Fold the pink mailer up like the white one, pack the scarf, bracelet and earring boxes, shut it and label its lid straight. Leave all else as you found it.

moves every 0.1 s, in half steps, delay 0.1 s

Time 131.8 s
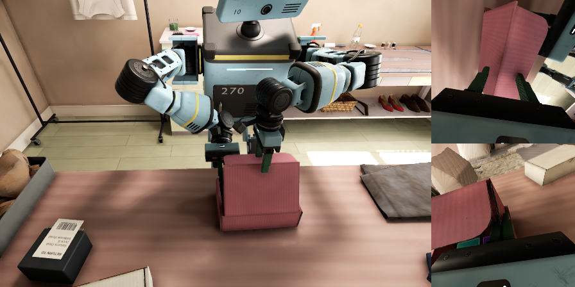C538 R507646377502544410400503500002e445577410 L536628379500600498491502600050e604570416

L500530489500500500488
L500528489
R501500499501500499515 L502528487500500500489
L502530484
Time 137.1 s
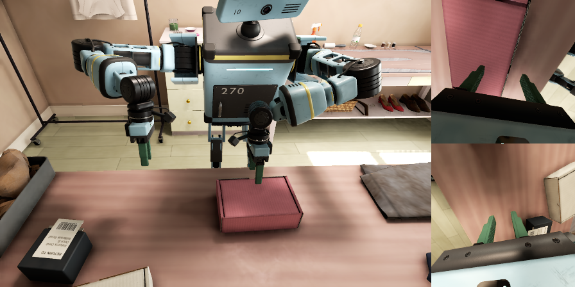C538 R444631382501596472505472404034e394575455 L538650394502598479492521597071e610572416

R410518451484508501500e485520531 L588466506500500500493
R408516449484508501500e486518526 L597474507
R410514451484508501500e491516520 L599474509500500500494
R409516453484508501500e492514515 L597474507
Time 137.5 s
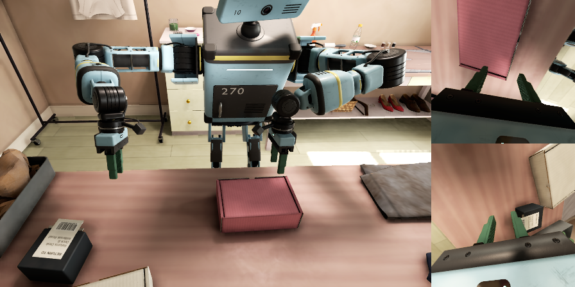C538 R425635371499592461500461408034e391579461 L558643396501598479492521597058e630568424

R408516452484508501500e494512511 L597476507501500499493
R411516452484506501500e498510504 L597476507
R414516452484506501500 L599476509501500499494
R429514462489506500500 L599476509
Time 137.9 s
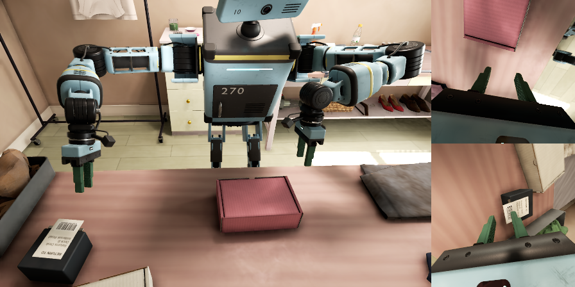C538 R405639361497587451495451413034e390582462 L580637397501598479492521598045e649567437

R450508473492504500500 L597474507500500500494e571504576
R475502485494502500500 L597474507e566508578
L595476507499500499496e554510575
R501500499 L575482507
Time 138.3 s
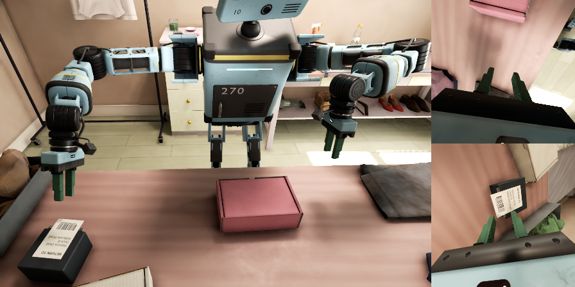C538 R398640357496585447493447415034e390582461 L601632399501598479492521597035e664569455

R500502500 L552488506
L528492501
L510498499
L501500499
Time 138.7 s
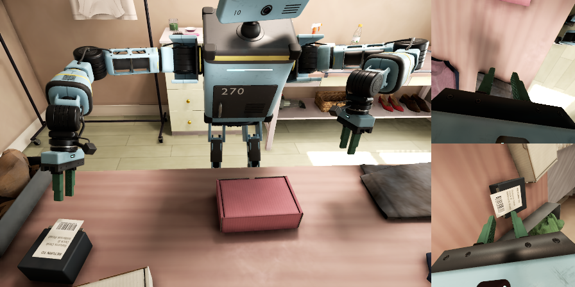C538 R398640357496585447493447415034e390582461 L609630400502598479492521597035e668571461

hold
L500500500
hold
R501504499
R502520493
R500542486
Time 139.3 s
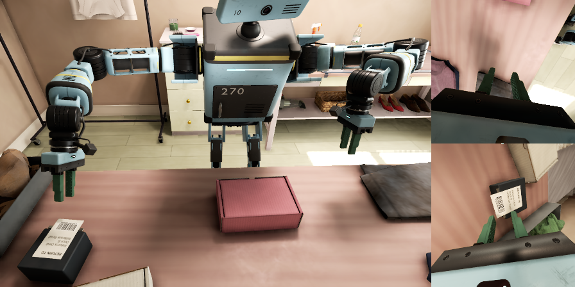C538 R398642356496585447493447415034e391583460 L609630400502598479492521597035e668571460

R498568477500502500500e514502465
R498580472
R498566474
R498544480
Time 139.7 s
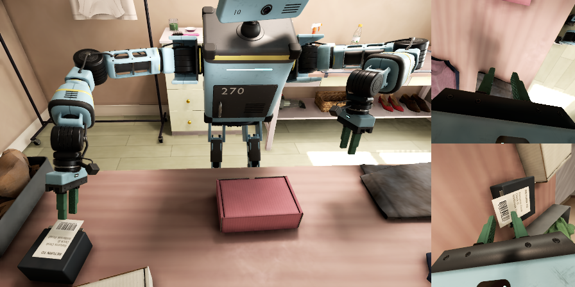C538 R398657351496585448493448415034e394584452 L609630400502598479492521597035e668571460

R499526484
R500518489500500500488e506516489
R499506493e503510494
R499498496500500500478
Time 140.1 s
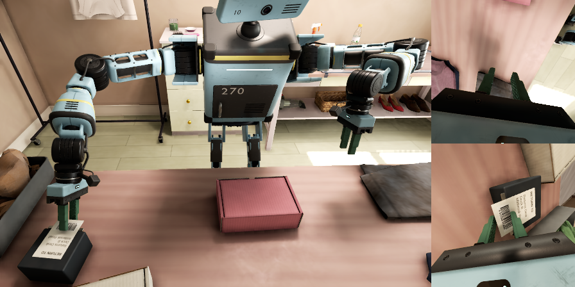C538 R397660348496585448492447415025e396587449 L609630400502598479492521597035e668571460

R499494496
R499498493500500500491
R499496490501500501486
R498496489
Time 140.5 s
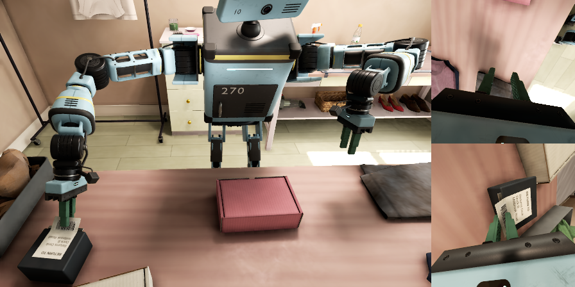C538 R397656347495584446493445417004e395586449 L609630400502598479492521597035e668571460

R499508493
R500510497
R499508496
hold
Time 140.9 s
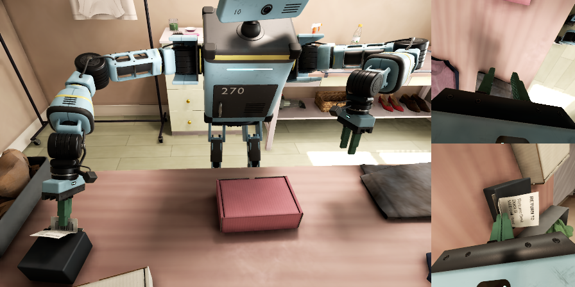C538 R397655346495584447493446416000e396585448 L609630400502598479492521597035e668571460

R497508497501500499500
hold
R499508499
hold
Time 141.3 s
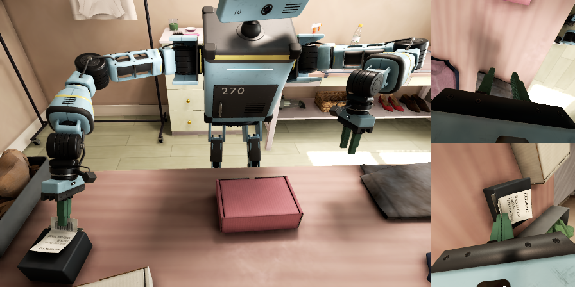C538 R397655346495585447492447416000e396585448 L609630400502598479492521597035e668571460

R499506499
R497500494
R499490490
R498472480
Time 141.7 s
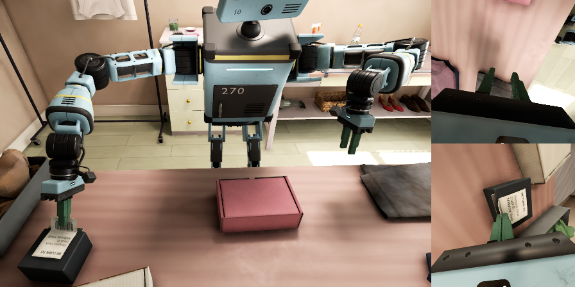C538 R397655346495585448492447415000e396585448 L609630400502598479492521597035e668571460

R497454473
R498442474
R501432477
R510424488
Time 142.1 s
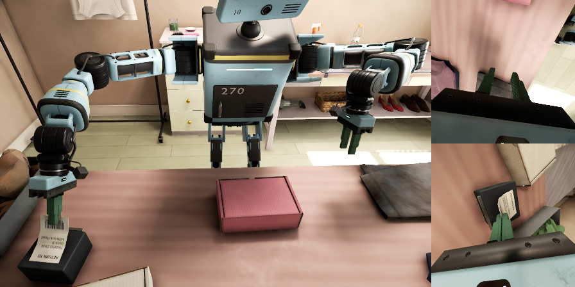C538 R397642340496585447492447416000e399582445 L609630400502598479492521597035e668571460

R527424499
R549446511497498500500
R570474522496496501500e488484522
R584492528494496500500e488490519
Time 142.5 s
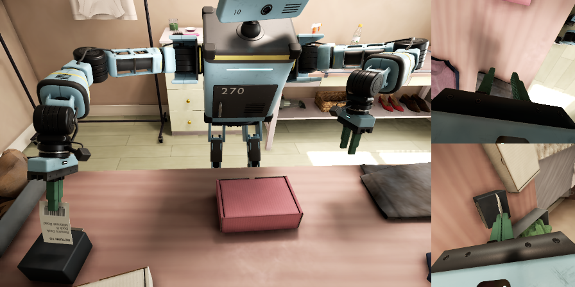C538 R407631342496584446494445416000e397578447 L609630400502598479492521597035e668570460

R594496530494496500500e492492515 Le500500500
R599500533494494500500e495498510
R599498533494494500500e498496504
R601498534494496500500e503492497
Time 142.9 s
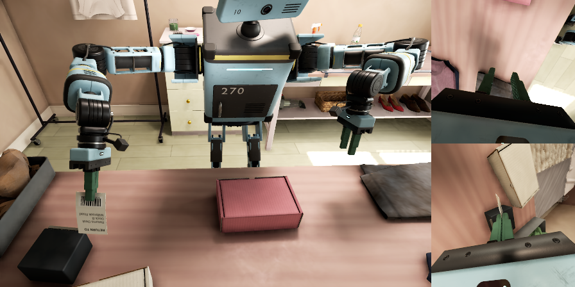C538 R428630349498581442497442419000e396577450 L609630400502598479492521597035e668571460

R601496531494496500500
R598500531496496498500
R598498531496494498500
R602498533494494500500
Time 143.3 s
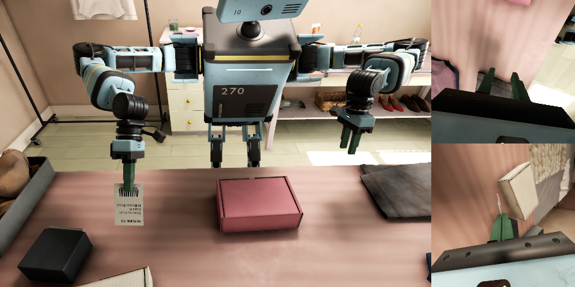C538 R450629356500579438499438421000e399575446 L609630400502598479492521597035e668571460

R601496531494496500500e527484464
R599498533496496498500e535478459
R599498533496494498500
R597500533494494500500
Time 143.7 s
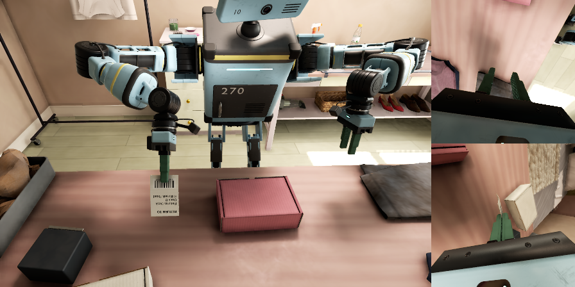C538 R472628363502576435502435424000e406571437 L609630400502598479492521597035e668571460

R599496533494496500500
R601498534494496500500e565482444
R598498531494494500500e567480448
R600500530494494500500e574488447
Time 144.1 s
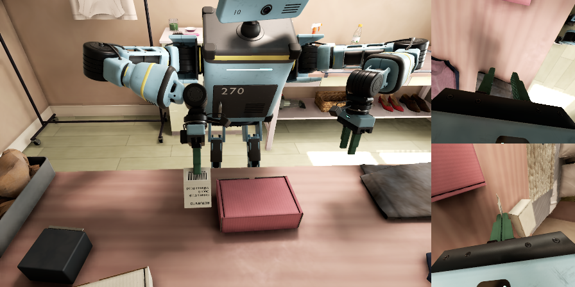C538 R494628370505573431505431427000e419568426 L609630400502598479492521597035e668571460

R601502526496496498500e582492447
R600510521497498500500e594500448
R601512517e601502452
R601516514e602504459
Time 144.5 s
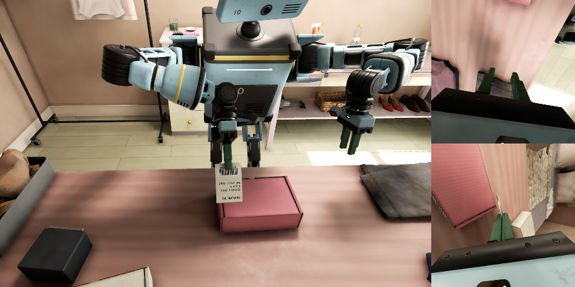C538 R516629375506571429506429430000e439567414 L609630400502598479492521597035e668571460

R599520512e601510468
R576514508
R552512506
R527506502
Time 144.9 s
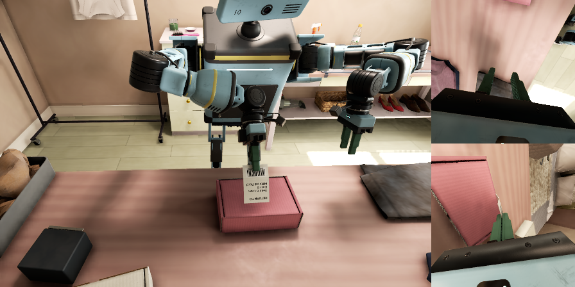C538 R533632377505571430506429429000e457570409 L609630400502598479492521597035e668571460

R511502500
hold
hold
hold
R503514500500502500500
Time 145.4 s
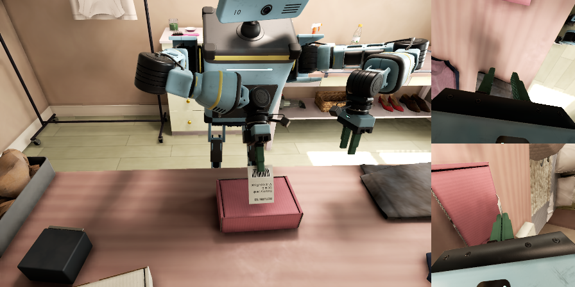C538 R534633377506571430506429430000e459570409 L609630400502598479492521597035e668571460

R506528500
R504528499500502500500
R501518499
R499512501
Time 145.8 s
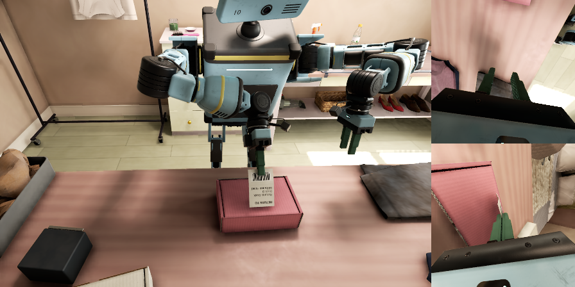C538 R535637377505571429505429429000e461574408 L609630400502598479492521597035e668571460

R498512504
R500516511499500499500
R499520520496500498500
R498526524
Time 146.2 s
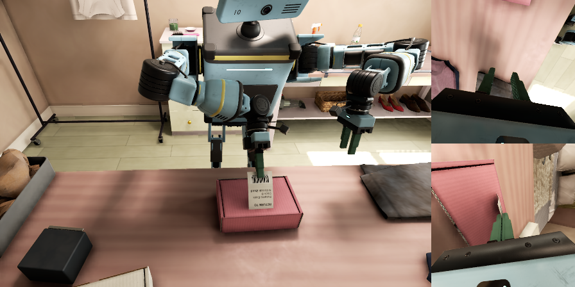C538 R535641379505570429505429430000e461576407 L609630400502598479492521597035e668571460

R499532525496500501500
R499534523494500500500
R498534518496500498500e514516498
R498532516e509514497
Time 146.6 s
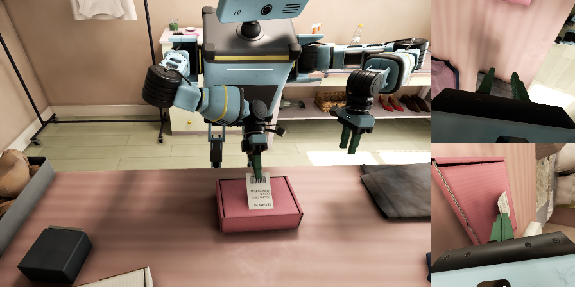C538 R535648384505567426504426433000e464580407 L609630400502598479492521597035e668571460

R500530511
R500522506
R499512501
hold
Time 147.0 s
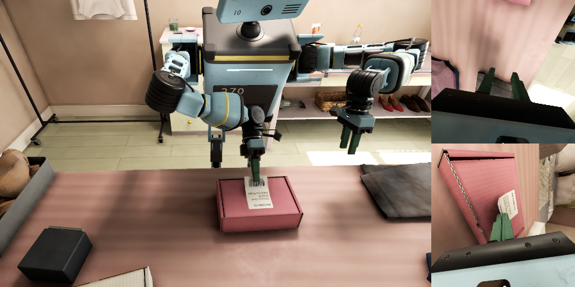C538 R535653386505567426504426433000e465583406 L609630400502598479492521597035e668571460

hold
hold
R500500500500500500514
hold
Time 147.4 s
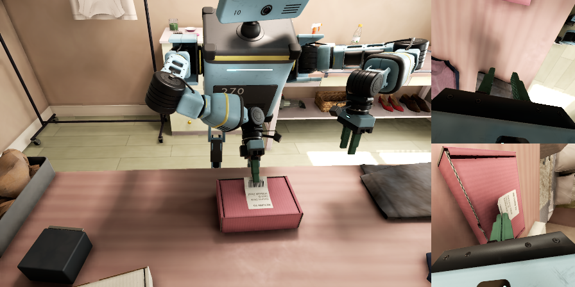C538 R534653386505567426504426433005e465584406 L609630400502598479492521597035e668571460

hold
R500500500
R500498506
R498496516
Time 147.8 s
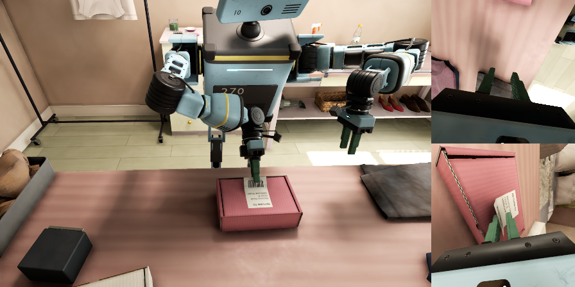C538 R534653386505567426504426433014e465584406 L609630400502598479492521597035e668571460

R498490527499500501507
R497482538
R498474524508500500525
R499472493524498499500
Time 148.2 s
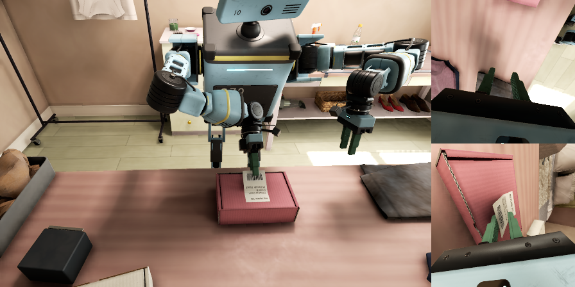C538 R534650392505569427505427432035e465582406 L609630400502598479492521597035e668571460

R500482467538498497500
R501500452553496495500
R502512446560494496500
R502514443561494495500
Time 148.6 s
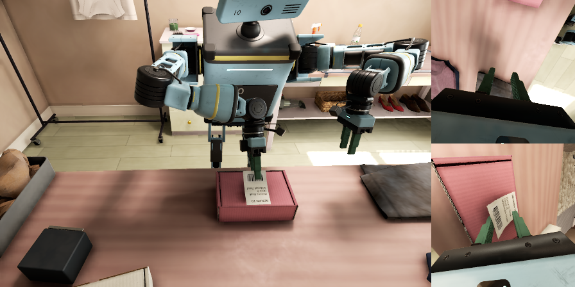C538 R534649383509590457506457410040e455580408 L609630400502598479492521597035e668571460

R503512451560496493500
R501512455558496495500
R502520465547494494500
R502536479524496496500
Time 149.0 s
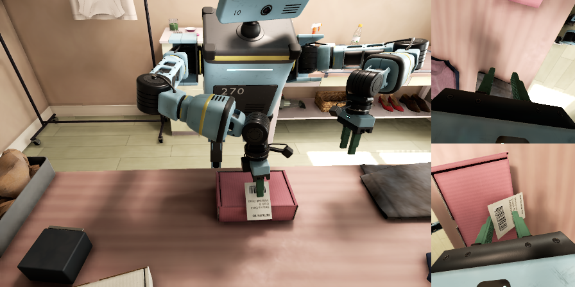C538 R535652373514599498508497400040e458587407 L609630400502598479492521597035e668571460

R499544490
R500532497500500500500
R500516500
hold
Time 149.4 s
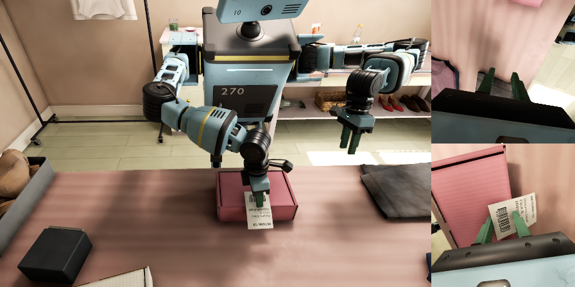C538 R535658372514599501508500400039e460591407 L609630400502598479492521597035e668571460

hold
hold
hold
R500498500
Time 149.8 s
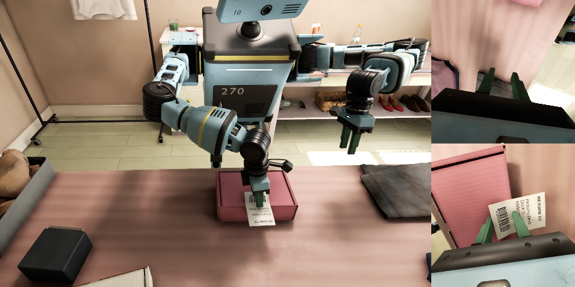C538 R535658372514599501508500400039e460591407 L609630400502598479492521597035e668571460

R498490504
R498482524
R496482542e480480502
R496502545
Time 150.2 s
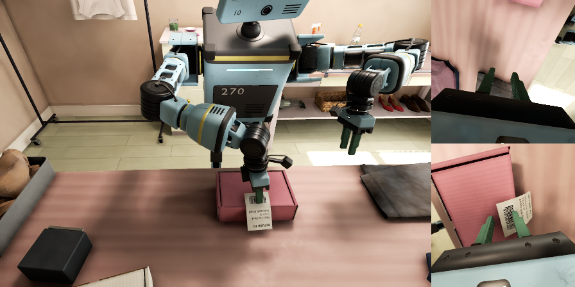C538 R534655377514599501508500400040e457588407 L609630400502598479492521597035e668571460

R497522538
R498526521
R498516504
R499510501
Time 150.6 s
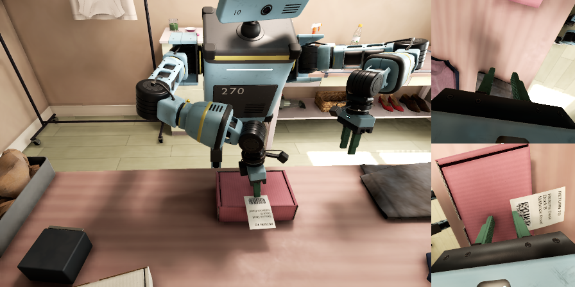C538 R534658382514599500508499400039e455589407 L609630400502598479492521597035e668571460

hold
hold
R499502501
R499490501
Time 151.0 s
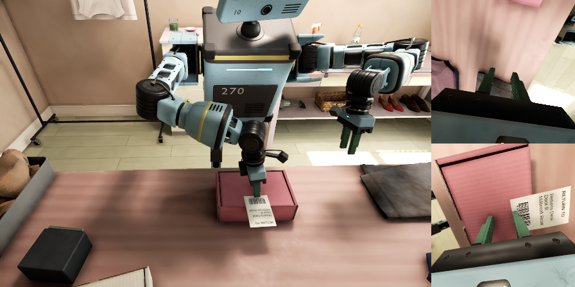C538 R534658382514599500508499400040e455589407 L609630400502598479492521597035e668571460

R499466501
R497444500
R483438505499500501500
R463440510497500503500
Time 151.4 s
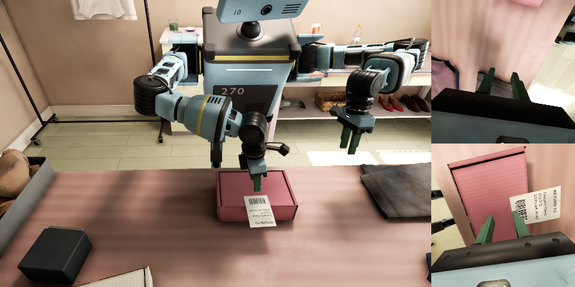C538 R532648383514599500508499400040e453584408 L609630400502598479492521597035e668571460

R444446514494500503500
R431456521491502503500
R426458523490502504500e428462529
R424458522491500505500
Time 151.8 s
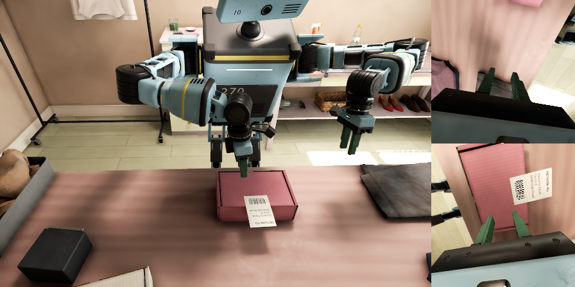C538 R518637387512599494507493401040e439577412 L609630400502598479492521597035e668571460

R424458522491500505500
R429462520493502504500
R443468515494502503500
R461478512497500503500
